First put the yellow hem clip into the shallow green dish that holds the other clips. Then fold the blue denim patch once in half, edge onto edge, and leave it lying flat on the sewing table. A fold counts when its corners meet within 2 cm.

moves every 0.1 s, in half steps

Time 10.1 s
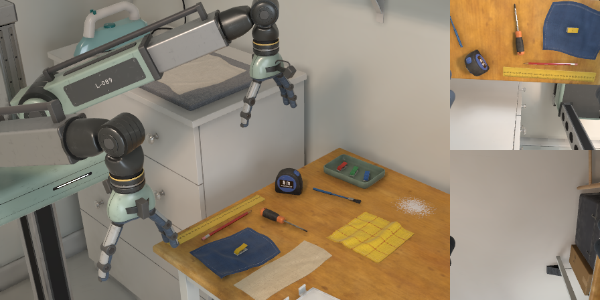C528 R450698511500600500575500566126t500425646i512574647m488574647e429644523 L515687632500600500425500434126t500575645i512426647m488426647e491635634

R500498500 L498498498t500499500i500501500m500501500
L497502494500494500500t500488500i500512500m500512500
L492508489500484500500i500512500m500512500
R498498498 L486518480500472500500t500490500i500511500m500511500
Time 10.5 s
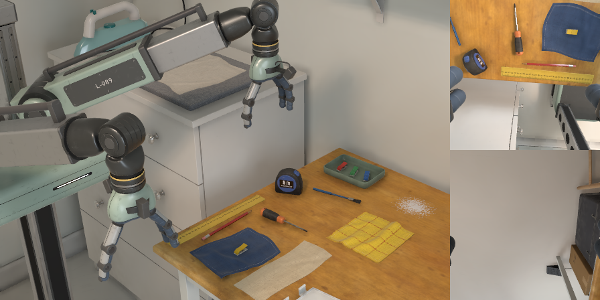C528 R450698511500600500575500566126t500425646i512574647m488574647e429644523 L514688631500600500428500430110t500564646i512437647m488437647e491635634

L481524475500464500500t500493500i500511500m500511500
L478528469500458500500t500494500i500511500m500511500
L478530467500454500500t500494500i500511500m500511500
L476530468500452500500t500494500i500511500m500511500
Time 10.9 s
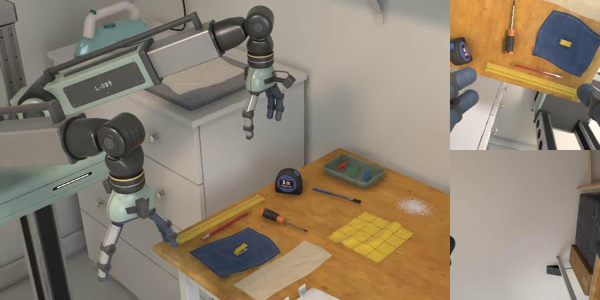C528 R450698511500600500575500566126t500425646i512574647m488574647e429644523 L511693626500600500447500415089t500557646i512450647m488450647e488639630

L476532468500452500500t500493500i500511500m500511500
L476532468500452500500t500492500i500511500m500511500
L478532467500452500500t500491500i500512500m500512500
L478532467500452500500t500491500i500512500m500512500
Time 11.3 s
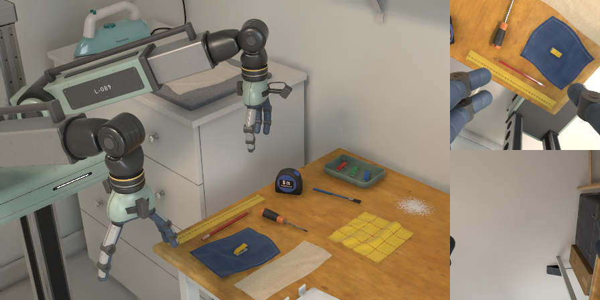C528 R450698511500600500575500566126t500425646i512574647m488574647e429644523 L507698621500600500472500404066t500547646i512463647m488463647e484644626

L478532469500452500500t500491500i500512500m500512500
L478534469500452500500t500492500i500512500m500512500
L479534471500452500500t500489499i500506499m500506499
L480536471500452500500t500488499i500506499m500506499
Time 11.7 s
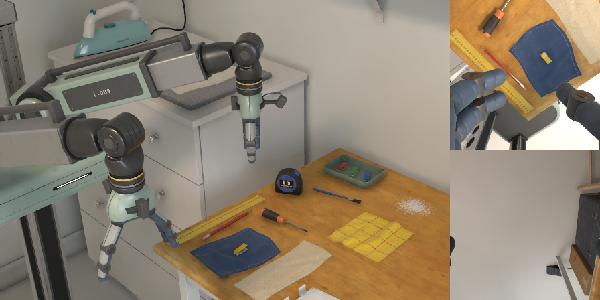C528 R450698511500600500575500566126t500425646i512574647m488574647e429644523 L504704616500600500499500400043t500535646i512475647m488475647e481649622

L481536473500452500500t500488500i500504500m500504500
L479548471500452500500t500491500i500500501m500500501
L475564466500452500500t500493498i500507498m500507498
L472586460500452500500t500495500i500502500m500502500
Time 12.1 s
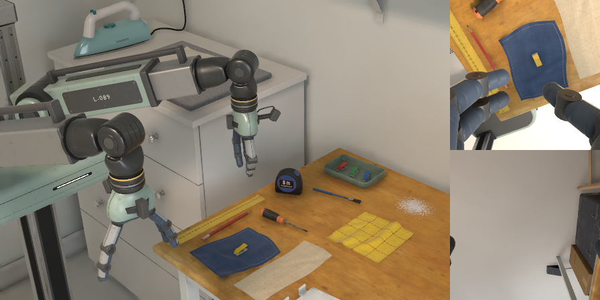C528 R450698511500600500575500566126t500425646i512574647m488574647e429644523 L500713611500600500527500404027t500524645i512480646m488480646e477656618

L472598460500452500500t500491498i500507498m500507498
L473606464500452498500t500483494i500513496m500513496
L476608468500454498500t500501501i500498501m500498501
L479600471500458500500i500494502m500494502
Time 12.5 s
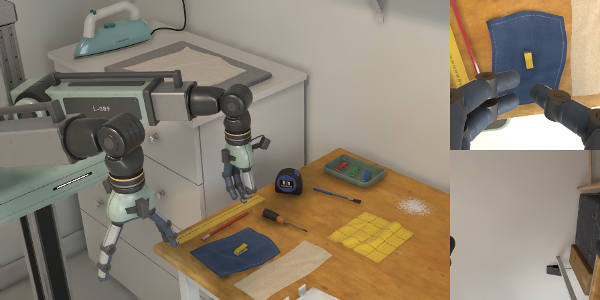C528 R450698511500600500575500566126t500425646i512574647m488574647e429644523 L496731605500600500551500414014t500516643i512485645m488485645e473670614

L481584475500464500500
L487558482500476500500
L492532489
hold
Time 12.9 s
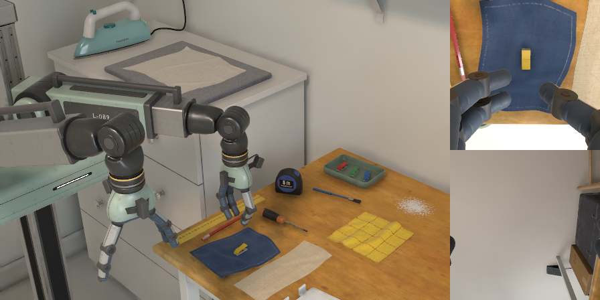C528 R450698511500600500575500566126t500425646i512574647m488574647e429644523 L494741603500600500562501422025t500522646i512479647m488479647e471679611

hold
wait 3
L500496500500498500500
hold
L500496500
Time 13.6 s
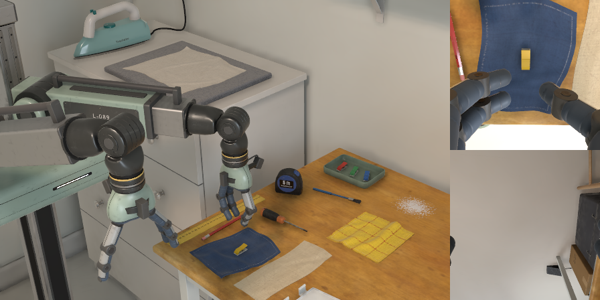C528 R450698511500600500575500566126t500425646i512574647m488574647e429644523 L494741603500600500563500422025t500522646i512479647m488479647e471679611

hold
hold
L503518504
L507540507500496500500
L512564510500494500500
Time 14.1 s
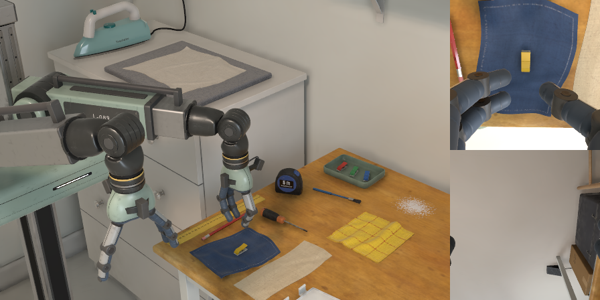C528 R450698511500600500575500566126t500425646i512574647m488574647e429644523 L495743603500600500564500423025t500522646i512479647m488479647e471681611

L514578510500494498500
L512574508500496498500
L507560505
L502536502
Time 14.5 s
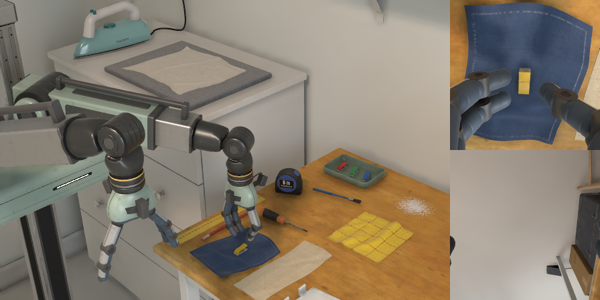C528 R450698511500600500575500566126t500425646i512574647m488574647e429644523 L497755604500600500566500425025t500522646i512479647m488479647e473691612

hold
hold
hold
hold
L498500500t500497499i500502499m500502499
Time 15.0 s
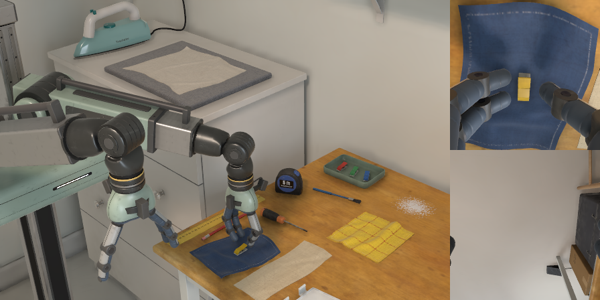C528 R450698511500600500575500566126t500425646i512574647m488574647e429644523 L497758605500600500566500425025t500522646i512479647m488479647e473693612

L498504498t500490497i500508498m500508498
L496508499498498500500t500496498i500503499m500503499
L495510497t500489496i500508498m500508498
L495512497t500504502i500498501m500498501
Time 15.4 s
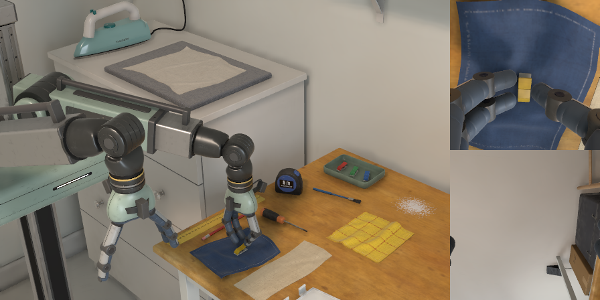C528 R450698511500600500575500566126t500425646i512574647m488574647e429644523 L497759604500600499566499425010t500513642i512486645m488486645e473694613

L495512495500500502500
L495512495
L493510493
L493510495
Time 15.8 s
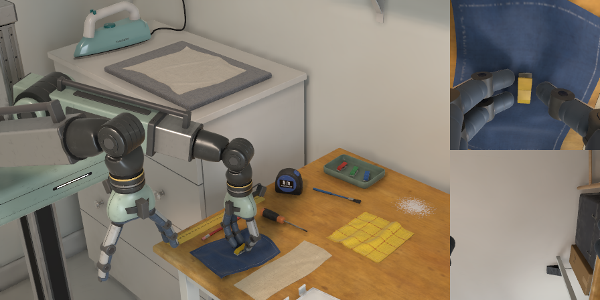C528 R450698511500600500575500566126t500425646i512574647m488574647e429644523 L496761603499600500566500425020t500519645i512482646m488482646e473696612

L493510493
L493512495
L493512495
L495512495
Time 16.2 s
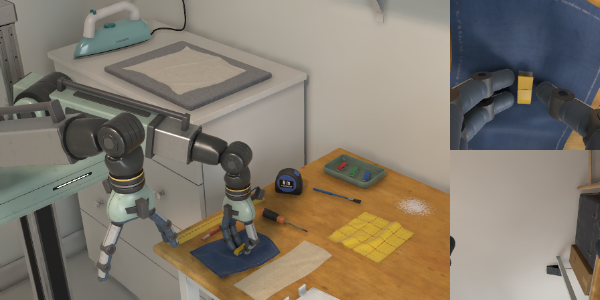C528 R450698511500600500575500566126t500425646i512574647m488574647e429644523 L495763603500600500566500425019t500519645i512482646m488482646e472697611

L500498500
hold
Li500499501
hold
hold
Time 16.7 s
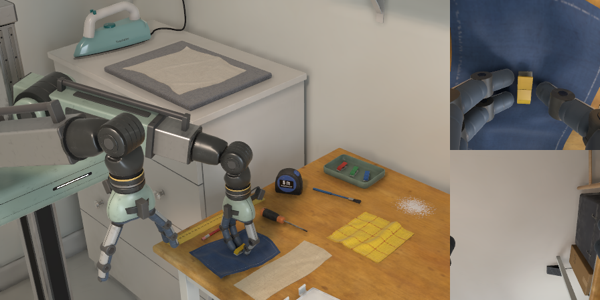C528 R450698511500600500575500566126t500425646i512574647m488574647e429644523 L495763603499600500566500425020t500519645i512482647m488482646e472697611

hold
Lt500495500i500505500m500504500
hold
Lt500495500i500505500m500504500
Lt500495500i500506500m500504500
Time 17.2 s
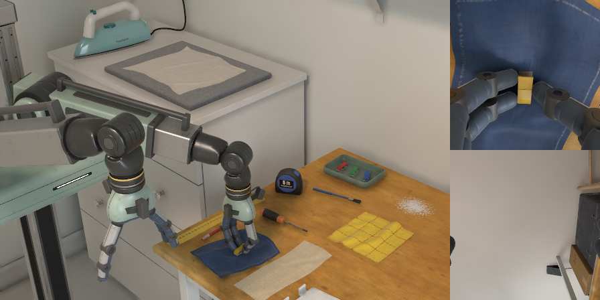C528 R450698511500600500575500566126t500425646i512574647m488574647e429644523 L495763603499600500566500425011t500514646i512487647m488486646e472697611

Lt500495500m500504500
Lt500499499i500501499m500501500
Lt500494498i500505498m500504499
Lt500491496i500508497m500506498
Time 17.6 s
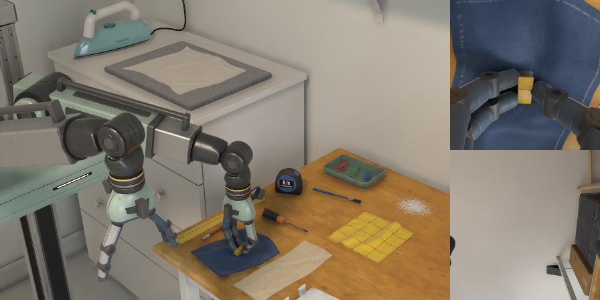C528 R450698511500600500575500566126t500425646i512574647m488574647e429644523 L495763603499600500566500425009t500514646i512488647m488487647e472697611

Lt500489496i500509497m500508497
hold
hold
hold
hold
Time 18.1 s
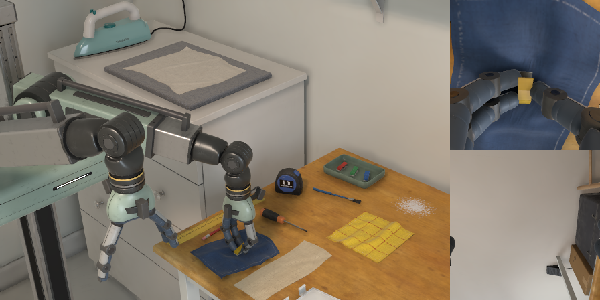C528 R450698511500600500575500566126t500425646i512574647m488574647e429644523 L495763603499600500566500425008t500513646i512488647m488487646e472697611

L500480500
L502456502
L512426512
L525406526502500498500
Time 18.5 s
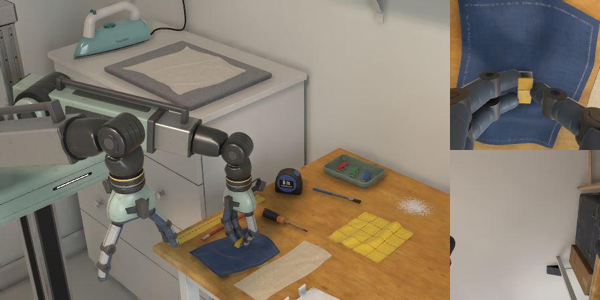C528 R450698511500600500575500566126t500425646i512574647m488574647e429644523 L496755604499600500566500425008t500513646i512488647m488487646e472692612

L547404548502506491500
L565412567503512485500
L582428583505516483500
L590444591507516482500
